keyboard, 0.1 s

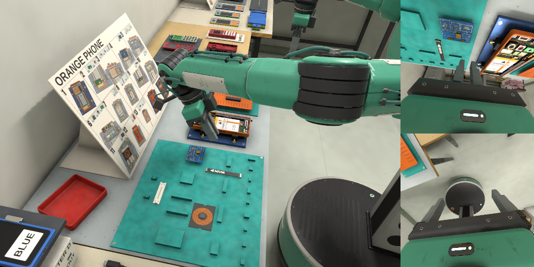R 353 448 1028, 0 100 0, 34 0 94, 110. L 65 540 646, 48 87 -9, 19 0 98, 14. Base. Camera 1406, 4 64 77, 100 -6 0

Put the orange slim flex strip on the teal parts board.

L> d3 w22
